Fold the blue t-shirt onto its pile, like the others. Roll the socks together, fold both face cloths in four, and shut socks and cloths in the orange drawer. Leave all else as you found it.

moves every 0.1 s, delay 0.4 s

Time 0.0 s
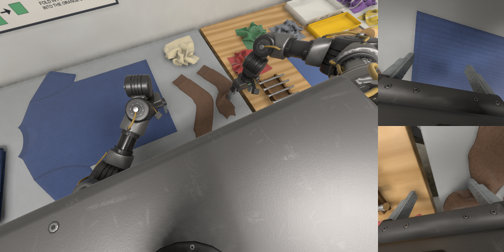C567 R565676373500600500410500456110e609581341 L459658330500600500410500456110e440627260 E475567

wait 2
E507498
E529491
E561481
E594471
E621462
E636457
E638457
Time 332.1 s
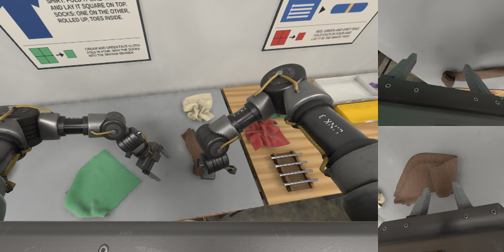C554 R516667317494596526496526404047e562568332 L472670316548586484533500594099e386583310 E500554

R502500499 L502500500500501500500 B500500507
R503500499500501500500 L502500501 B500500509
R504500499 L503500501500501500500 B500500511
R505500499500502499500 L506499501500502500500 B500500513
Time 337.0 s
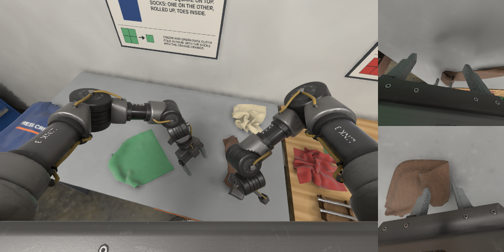C554 R550676301507598520455521413047e582578328 L510671320538586467566499575099e431583325 E500554

hold
hold
R500501500
hold
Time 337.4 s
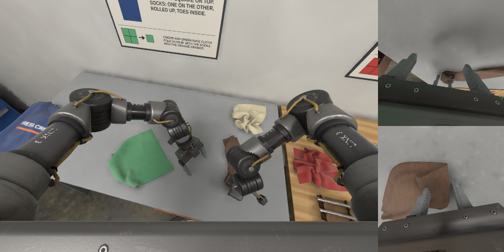C554 R550680301507598520455521413047e585583325 L510671320538586467566499575099e431583325 E500554

hold
R500501500
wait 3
R500500500498500501493
R501499502496500502487e520499495
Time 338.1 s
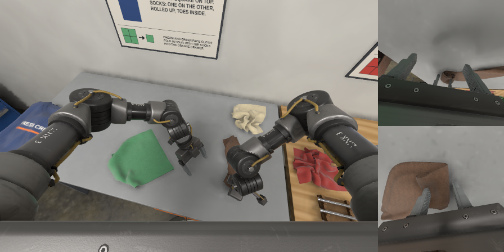C554 R550680301506598520455521413047e586583325 L510671320538586467566499575099e431583325 E500554

R502499503495500502500
R502499503495500502484
R502499503496500502500
R501499503496500503494
R501499503496500503500
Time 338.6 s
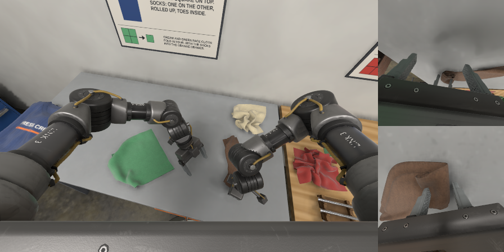C554 R550680302505598518455518413044e590583324 L510671320538586467566499575099e431583326 E500554

R502500503496500502494
R502500503496500502500
R501500503496500503492
R502500503496500503492
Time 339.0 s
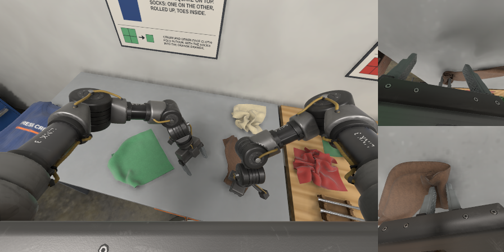C554 R551679303502599511454511412022e597580323 L510670320538586467566499575099e431582326 E500554

R501500503496500502495
R501500502498500501495
hold
hold
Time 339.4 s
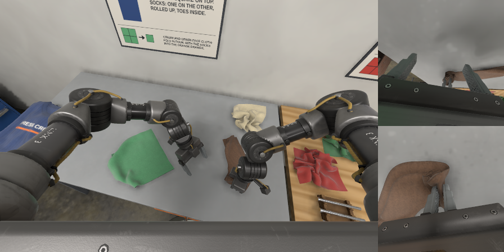C554 R551679304499600505454504411010e602579321 L510670320538586467566499575099e431582326 E500554

hold
hold
hold
hold
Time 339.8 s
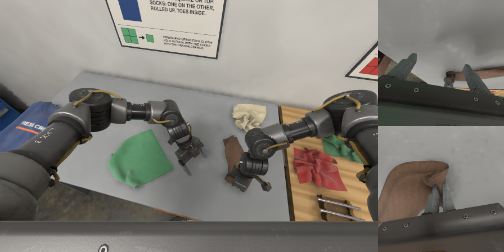C554 R552679305497600501454500411009e605578320 L510671320538586467566499575099e431582326 E500554

R500497501498499501500
R501493501496497502500
R502492502495497503500
R502492503494496503500
R502493505494495503500
R502494505493493503500
R502494506493492502500
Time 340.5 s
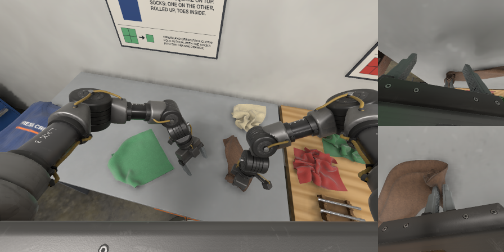C554 R552677305496600498456497410009e607576320 L510670320538586467566499575099e431582326 E500554

R503494507493492502500
R504496508493493503500
R504497509492493503500
R503498509492491502500
